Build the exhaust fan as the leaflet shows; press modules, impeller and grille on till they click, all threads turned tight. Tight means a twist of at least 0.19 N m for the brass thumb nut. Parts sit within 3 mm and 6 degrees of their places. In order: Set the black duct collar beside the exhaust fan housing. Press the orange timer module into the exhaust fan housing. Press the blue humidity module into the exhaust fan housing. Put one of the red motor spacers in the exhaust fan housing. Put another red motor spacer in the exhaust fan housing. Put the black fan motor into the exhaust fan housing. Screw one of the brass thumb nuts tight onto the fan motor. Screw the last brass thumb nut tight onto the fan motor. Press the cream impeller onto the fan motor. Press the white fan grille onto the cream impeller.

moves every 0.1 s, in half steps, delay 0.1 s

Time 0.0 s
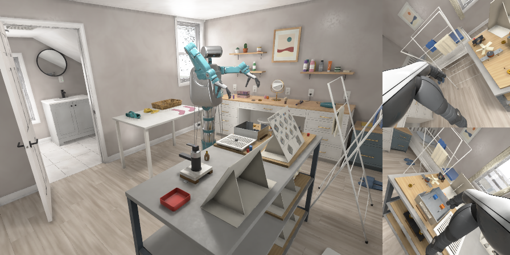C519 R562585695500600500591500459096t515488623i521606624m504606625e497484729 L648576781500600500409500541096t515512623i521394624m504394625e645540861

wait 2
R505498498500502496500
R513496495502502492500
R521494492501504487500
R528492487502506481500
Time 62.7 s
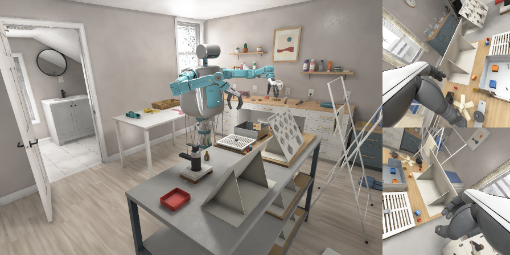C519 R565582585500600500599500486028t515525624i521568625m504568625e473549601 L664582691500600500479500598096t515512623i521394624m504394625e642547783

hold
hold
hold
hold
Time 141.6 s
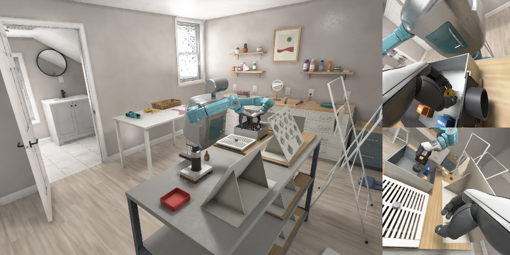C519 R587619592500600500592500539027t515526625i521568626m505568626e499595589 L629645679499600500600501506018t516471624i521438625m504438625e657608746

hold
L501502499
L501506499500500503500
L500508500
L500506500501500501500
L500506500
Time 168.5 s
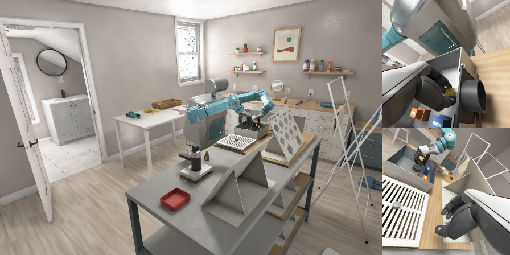C519 R587619592500600500592500539027t515526625i521568626m505568626e499595589 L629651679500600500598500482017t516470624i522438625m504438625e655592740

L500500500500570500500t501474490i499517494m501510496
L500500500500564500500t502473489i499517493
L500500500500550497500t502471488i499518493m501510495e489496461
L499500501500532497500
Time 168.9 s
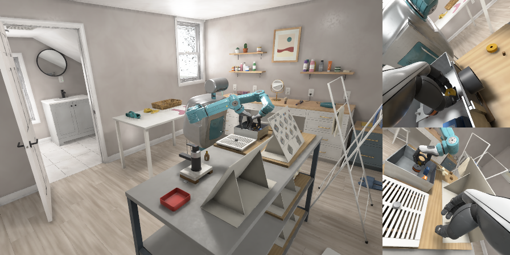C519 R587619592500600500592500539027t515526625i521568626m505568626e499595589 L629651679500600500581500441016t517469624i522438625m504439625e653592730

L499500501500516500500
hold
hold
Lt498472488m500509496
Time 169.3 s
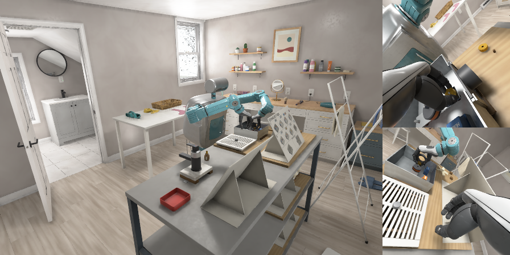C519 R587619592500600500592500539027t515526625i521568626m505568626e499595589 L629651679500600500577500436016t518469624i521438625m504439625e652592728

hold
L500500500500506500500
L500500500500518500500
L499500501500536500500
L499500501499552499500e488492473
L499500501499552499500
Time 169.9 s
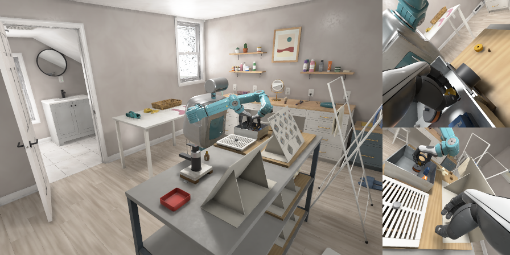C519 R587619592500600500592500539027t515526625i521568626m505568626e499595589 L629651679499600500564500423016t518469624i521438625m504440625e651592725

L499500501500542500500t497472488
L500500500500526500500
hold
hold
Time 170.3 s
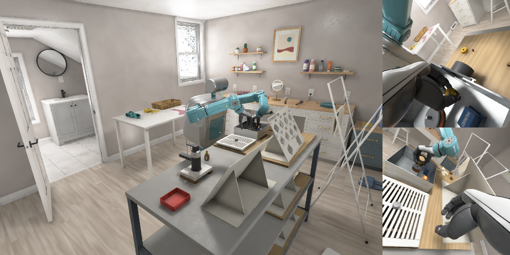C519 R587619592500600500592500539027t515526625i521568626m505568626e499595589 L629651679500600499543500409016t519469624i521438625m504440625e650591722

L499498501t497479492i499514495m501506497
Lt498493498i500505499m500502499
Lt500501500i500499500m500499500
L500498500500498500500t500501500i500499500
L500498500500486500500t500501500i500498500m500498500
L500498500500470500500t499501500i500498500m500497500
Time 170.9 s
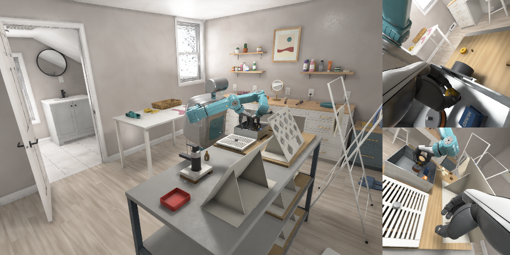C519 R587619592500600500592500539027t515526625i521568626m505568626e499595589 L629651679500600499544499410020t519472624i521436625m503438625e650592723

L500498500500448500500t499504500i500494500m500492500e509496524
L500500500500430500500t497505500i500495500
L500500500501422501500t497503500
L500498500500420503500e515498554
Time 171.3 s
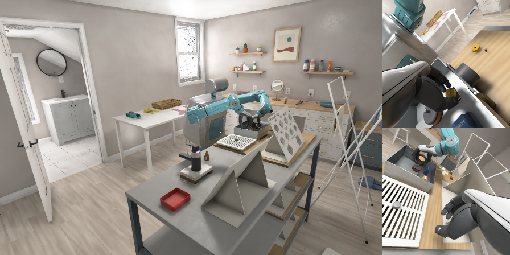C519 R587619592500600500592500539027t515526625i521568626m505568626e499595589 L629650679500600500576499435030t518476624i521431625m503431625e652592730

L501500501499420501500
L500500500500420500500t499500500m501500500
L500500500500422500500e508496568
L500498500499428501500
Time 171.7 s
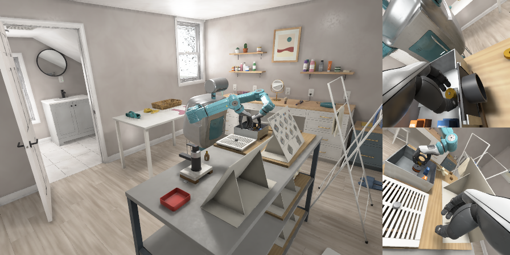C519 R587619592500600500592500539027t515526625i521568626m505568626e499595589 L629651679500600500599500488031t516476624i521430625m504430625e655591743

L500498500499444501500
L501500501499462501500
L500500500500480500500
hold
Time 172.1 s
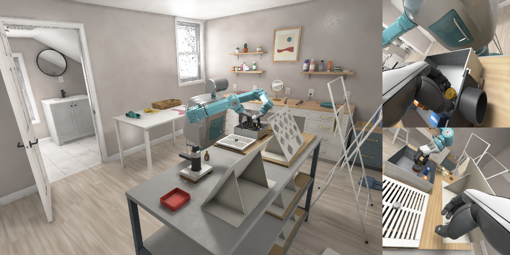C519 R587619592500600500592500539027t515526625i521568626m505568626e499595589 L629650679500600499597500524031t515477624i521430625m505430625e655591751

hold
L501504499t500498500i500503500m499502500
Lt500496500i500505500m499504500
L501504499t500496500
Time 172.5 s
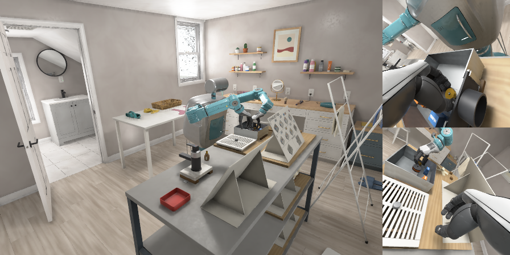C519 R587619592500600500592500539027t515526625i521568626m505568626e499595589 L629650679500600499597500525028t516475624i521433625m504433625e655591752

Lt500496500i500505500m500504500
Lt500496500i500505500m500504500
Li500501500m500504501
Lt499501500m500504500
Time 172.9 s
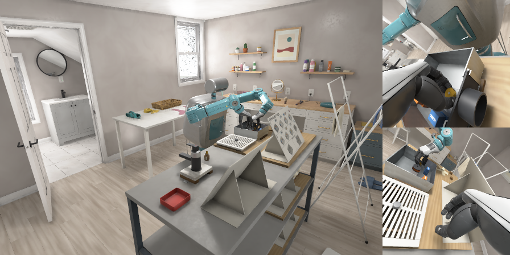C519 R587619592500600500592500539027t515526625i521568626m505568626e499595589 L629651679500600499597500525020t516472624i521436626m504437625e655591751

L500500500500502500500i500499499m500504500
L500500500500514500500t500494499i500506499m500501499
L501502501500530500500t501482495i500513496m500505497e500500473
L500502503500552500500t502481494i499514496
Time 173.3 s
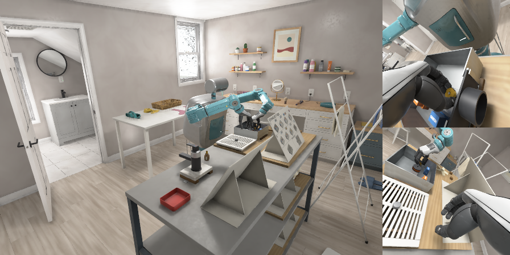C519 R587619592500600500592500539027t515526625i521568626m505568626e499595589 L629651679500600499599500515018t515470624i521436626m504439625e655591749

L500500503500564500500t501481494i499515495m500506498e495498442
L500500503501556501500t501479492i499516494m501507497
L498500504501540499500t499477491i499519493m501507497
L500500506501522499500t498474490i499521492m501507497
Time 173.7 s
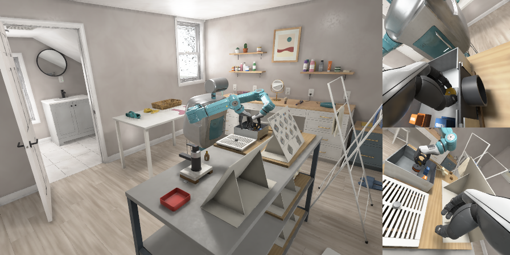C519 R587619592500600500592500539027t515526625i521568626m505568626e499595589 L629651679500600499597500478015t520469624i521437625m503441624e655592739

Lt497473489m501508497
Lt496473489
Li499521492
hold
L500500506500508500500
L500500506500520500500t495473488
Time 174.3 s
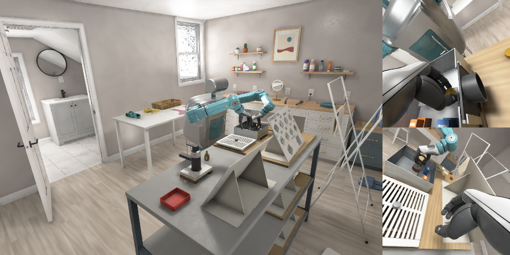C519 R587619592500600500592500539027t515526625i521568626m505568626e499595589 L629651679500600499597500474015t520469624i520437625m503441625e654592738

L500500506501536499500
L503500506501552499500t494473488m502507496e490496460
L503500506501554499500
L503500506501542499500t492473489i500522491
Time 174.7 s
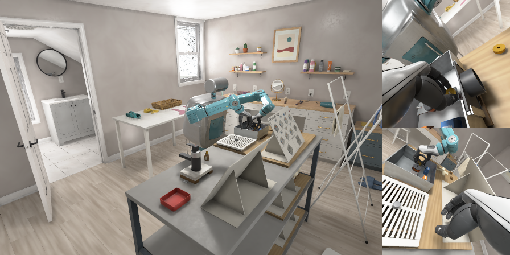C519 R586619592500600500592500539027t515526625i521568626m505568626e499595589 L629651679499600499586500448015t520468623i520437625m503441625e653592731

L501500507501526499500
hold
hold
L504500507501518499500t491473489
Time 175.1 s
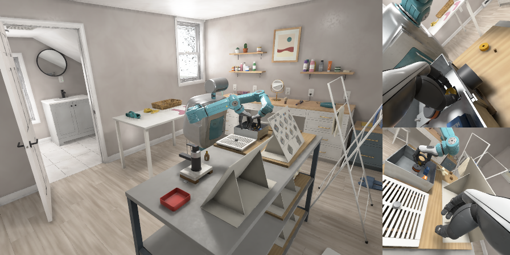C519 R587619592500600500592500539027t515526625i521568626m505568626e499595589 L629651679499600499577500436015t520469624i521437625m503441624e652592729

L504500507501534499500
L504500507501538499500t490473489e491494476
L504500507501534499500
L504500507501522499500
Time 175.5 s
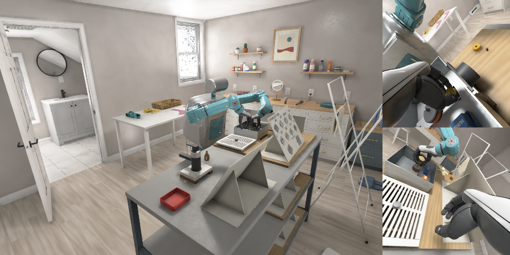C519 R586619592500600500592500539027t515526625i521568626m505568626e499595589 L629651679499600499563500422015t520469624i521437625m503441624e651592725

L504500507501512499500t488473488m502507497
hold
hold
Lt495486496i499511497m501503499
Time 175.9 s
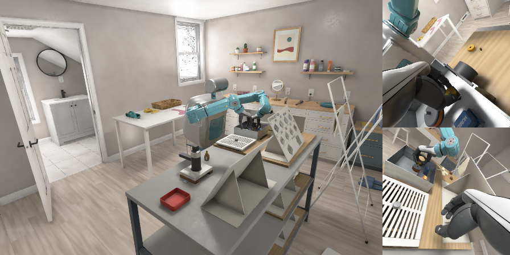C519 R586619592500600500592500539027t515526625i521568626m505568626e499595589 L629651679499600499558500419015t520469624i521437625m503441625e651592724

L505498506t501500500i500501500m500500499
Lt500501500i500499500m500499500
L505496506t499501500i500498500m500498500
L503488503t499501500i500497500m500499500
L501474501499498499500t500502500i500496500m500498500
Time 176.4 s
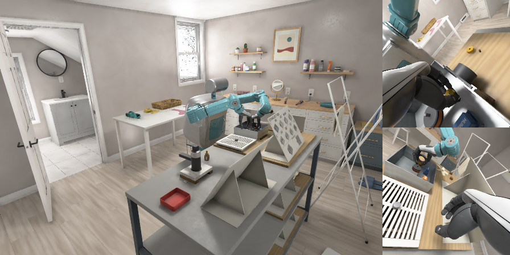C519 R587619592500600500592500539027t515526625i521568626m505568626e499595589 L630650680499600500557500418020t520471624i521435626m503438625e651591725

L501452507499492499500t498508500i500492500m501490500
L504434516500480500500t497512500i500489500m501485500e500468527
L507438531501458501500t496510500e508468556
L512450546501440501500e512478584
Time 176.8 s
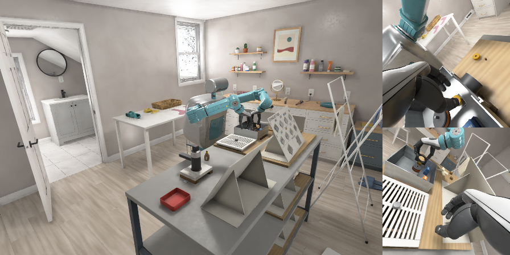C519 R586619592500600500592500539027t515526625i521568626m505568626e499595589 L631638683500600499570500428041t518481624i521425626m504425625e651586732

L515468554500430500500e514490598
L515482557500428500500t499501500e511500609
L515492557501426501500e505508609
L515498557501426501500e498516613
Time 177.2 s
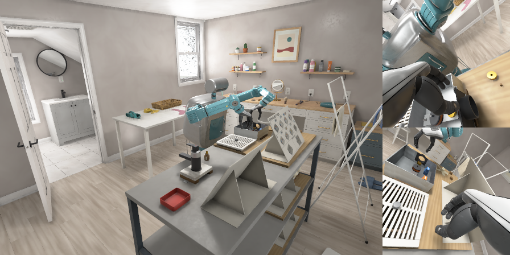C519 R587619592500600500592500539027t515526625i521568626m505568626e499595589 L634633694501600500596499472045t516483624i521423626m504423625e653585754

L515502557500426503500e489522616
L516506556499428501500
L515512557500428500500
L515520557501426501500
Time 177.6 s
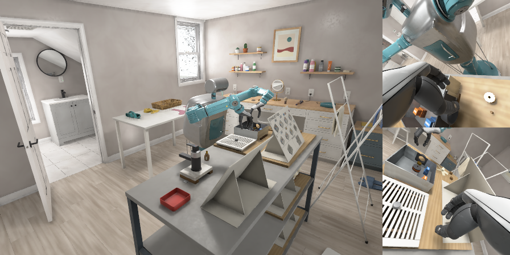C519 R587619592500600500592500539027t515526625i521568626m505568626e499595589 L637635706500600499597500525045t516483624i521423626m504423625e650591778

L515532554501428501500
L515544552500432500500
L511556542500446500500
L507564531500460500500
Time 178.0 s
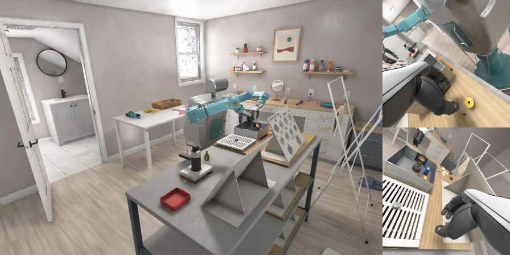C519 R587619592500600500592500539027t515526625i521568626m505568626e499595589 L640643717500600499574500568045t516483624i521423626m504423625e641605798

L505556517501478501500
L501538507
L500518500
L500506500
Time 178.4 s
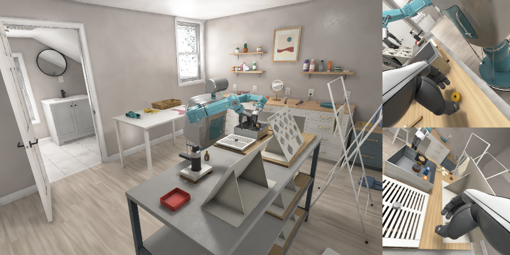C519 R587619592500600500592500539027t515526625i521568626m505568626e499595589 L641652719499600500567501575045t516483624i521423626m504423625e638609802

hold
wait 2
L500508500499498499500t499495500i500505500m500505500
L500518500
L499524501501500499500i500506500
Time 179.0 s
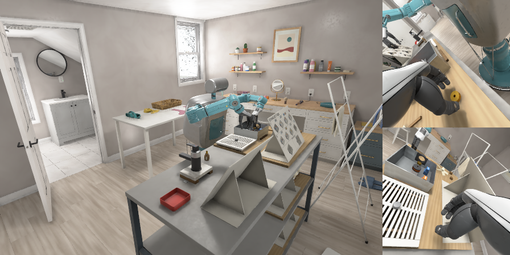C519 R587619592500600500592500539027t515526625i521568626m505568626e499595589 L641653719500600499566501575041t515481624i521425626m504425625e637610802

L499526501t500496500i500506500m500505500
L500522500t500496500i500506500m500505500
L500514500t500496500i500506500
Lt500496500i500506500m500505500
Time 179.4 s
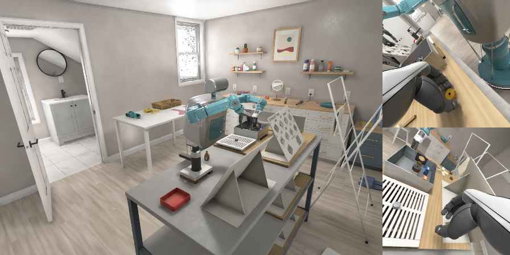C519 R587619592500600500592500539027t515526625i521568626m505568626e499595589 L641658719500600500566500575030t515476624i521432626m504431625e637610802

Lt500496500i500506500m500505500
Lt500496500i500506500
Lt500495500i500506500m500505500
Lt500501500i500501499m500505500
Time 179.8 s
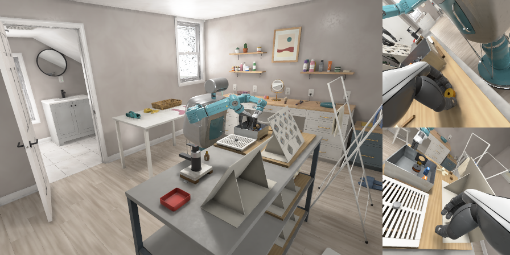C519 R587619592500600500592500539027t515526625i521568626m505568626e499595589 L640658719500600500566500575021t515473625i521438626m504436625e637610802

hold
Lt500494498i499506498m501500499
Lt501485497i499510498m501501499
Lt501483496i499511498
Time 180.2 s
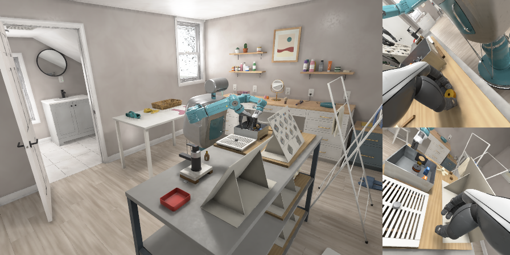C519 R587619592500600500592500539027t515526625i521568626m505568626e499595589 L641658719501600500566500575019t515473624i521440625m504439625e637610802

Lm500503498
L501494499t502486496i499510496m500504498
L501486499
L500472500i499511496
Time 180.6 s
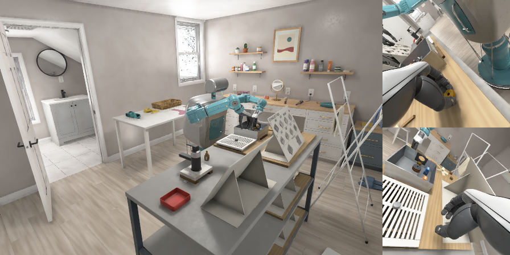C519 R587619592500600500592500539027t515526625i521568626m505568626e499595589 L641658719500600500566500575017t515471624i521440626m504438625e637610802

L499460501
L500458500t502485496
L500462500i500512496
L500478500
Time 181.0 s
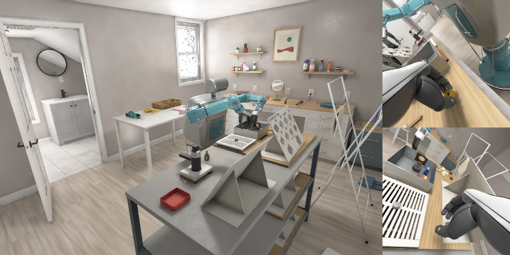C519 R587619592500600500592500539027t515526625i521568626m505568626e499595589 L641650719501600500566500575017t515471624i521440626m504438625e638609802

Lt502484496
hold
Lt503483495
Li498512495m500505498
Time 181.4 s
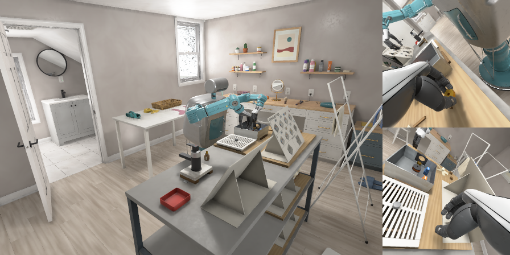C519 R587619592500600500592500539027t515526625i521568626m505568626e499595589 L641648719501600500566500575017t515471624i522441626m504438625e638609802

L499488499500498500500i498513495
L497468494500496500500t502482495
L490446477500484500500
L477428448500464500500t502482494i499514495
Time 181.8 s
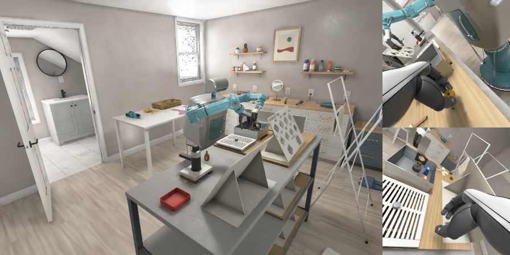C519 R587619592500600500592500539027t515526625i521568626m505568626e499595589 L640644718500600500564500577017t515471624i521441626m504438625e639607801

L462428421500446503500e521456467
L455446403500432503500e526442457
L449466397499428501500e527424443
L449482397499428501500e527416429
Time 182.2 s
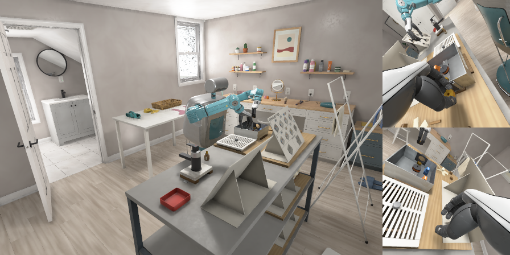C519 R586619592500600500592500539027t515526625i521568626m505568626e499595589 L632631702500600501528499596017t515471624i521440626m504438625e644595791

L452490400497430503500e521406407
L452496400496430501500e513398385
L452502400497430500500e506406356
L451510396497428500500
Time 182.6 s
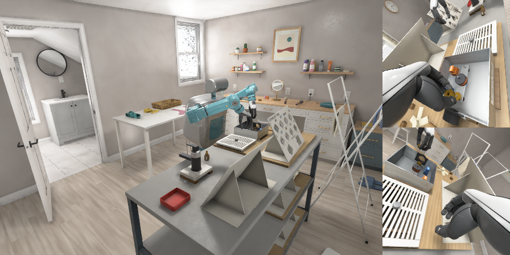C519 R587619592500600500592500539027t515526625i521568626m505568626e499595589 L622629681499600500478500598017t515471624i521440626m504438625e647574767

L451520396496428501500
L454532406497434500500
L462546423497444500500
L475554447497462500500e461494389
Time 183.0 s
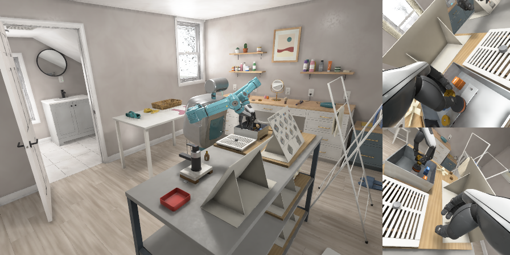C519 R586619592500600500592500539027t515526625i521568626m505568626e499595589 L612634661499600499435500576017t515471624i521440626m504438625e639563732

L486554470497478500500
L493542487
L499528496500498500500
L500514500
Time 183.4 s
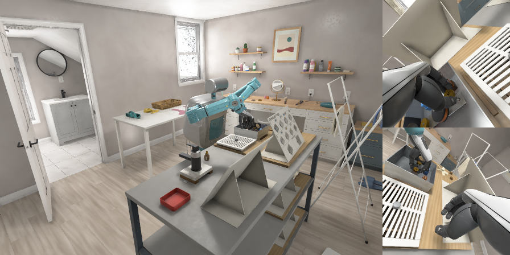C519 R587619592500600500592500539027t515526625i521568626m505568626e499595589 L609644655499600498425501566017t515471624i521440626m504438625e636565721

L500504500500500500500
hold
hold
L500504500
L500508500501500499500
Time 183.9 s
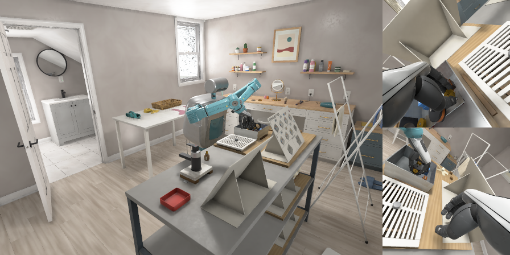C519 R587619592500600500592500539027t515526625i521568626m505568626e499595589 L609645655499600498425501566017t515471624i521440626m504438625e636566721

L500510500
L501508499
L501506499
L500506500i500515494m500504499
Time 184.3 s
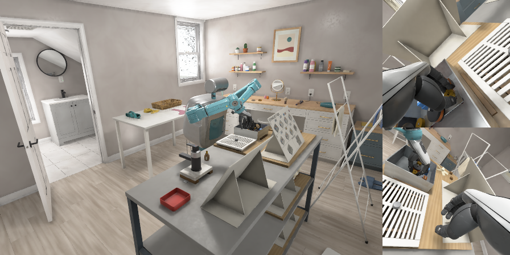C519 R587619592500600500592500539027t515526625i521568626m505568626e499595589 L609647655500600499425501566017t515471624i521440626m504438625e636567719

L500508500
L500508500
hold
hold
